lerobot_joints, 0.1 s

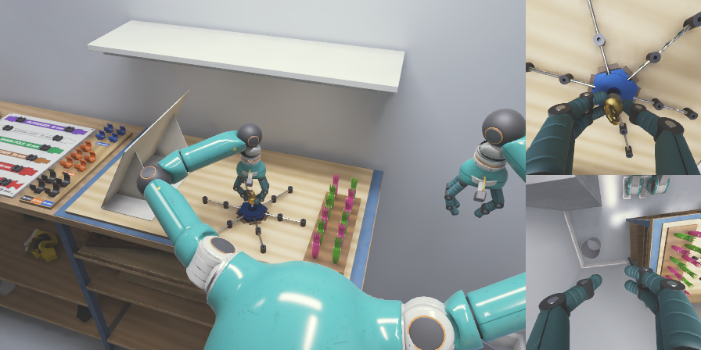R joints 167 92 -85 110 128 -115 -30, 358 -272 330, 16 1 -99, 0 100 1, 31, tips 0 -25 145, 12 24 147, -12 23 147. L joints 91 86 -43 110 -80 103 155, 475 311 84, 1 -1 -100, -29 96 -1, 18, tips 0 19 144, 12 -16 146, -12 -17 146. Torso joints 370. Base. Camera -486 -124 975, 74 30 -60, 38 -92 0
{"right_j1.pos": 166.6, "right_j2.pos": 92.1, "right_j3.pos": -84.7, "right_j4.pos": 109.5, "right_j5.pos": 128.5, "right_j6.pos": -115.0, "right_j7.pos": -29.9, "right_grip.pos": 25, "right_thumb_x.pos": 0.0, "right_thumb_y.pos": -24.7, "right_thumb_z.pos": 145.4, "right_index_x.pos": 11.5, "right_index_y.pos": 23.7, "right_index_z.pos": 146.9, "right_middle_x.pos": -11.5, "right_middle_y.pos": 23.4, "right_middle_z.pos": 146.9, "left_j1.pos": 90.8, "left_j2.pos": 85.7, "left_j3.pos": -42.5, "left_j4.pos": 109.5, "left_j5.pos": -80.2, "left_j6.pos": 102.8, "left_j7.pos": 155.2, "left_grip.pos": 15, "left_thumb_x.pos": 0.0, "left_thumb_y.pos": 19.0, "left_thumb_z.pos": 144.4, "left_index_x.pos": 11.5, "left_index_y.pos": -15.7, "left_index_z.pos": 145.8, "left_middle_x.pos": -11.5, "left_middle_y.pos": -17.1, "left_middle_z.pos": 146.0, "t1.pos": 370.0, "forward.pos": 0.0, "left.pos": 0.0, "turn_left.pos": 0.0}

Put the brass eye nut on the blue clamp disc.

{"right_j1.pos": 166.6, "right_j2.pos": 92.1, "right_j3.pos": -84.7, "right_j4.pos": 109.5, "right_j5.pos": 128.5, "right_j6.pos": -115.0, "right_j7.pos": -29.9, "right_grip.pos": 25, "right_thumb_x.pos": 0.0, "right_thumb_y.pos": -24.2, "right_thumb_z.pos": 145.6, "right_index_x.pos": 11.5, "right_index_y.pos": 23.6, "right_index_z.pos": 147.0, "right_middle_x.pos": -11.5, "right_middle_y.pos": 23.4, "right_middle_z.pos": 147.0, "left_j1.pos": 90.3, "left_j2.pos": 85.8, "left_j3.pos": -42.6, "left_j4.pos": 109.5, "left_j5.pos": -80.4, "left_j6.pos": 102.3, "left_j7.pos": 154.9, "left_grip.pos": 3, "left_thumb_x.pos": 0.0, "left_thumb_y.pos": -0.1, "left_thumb_z.pos": 136.1, "left_index_x.pos": 11.5, "left_index_y.pos": -3.6, "left_index_z.pos": 141.6, "left_middle_x.pos": -11.5, "left_middle_y.pos": 0.7, "left_middle_z.pos": 138.2, "t1.pos": 370.0, "forward.pos": -0.1, "left.pos": 0.2, "turn_left.pos": 0.0}
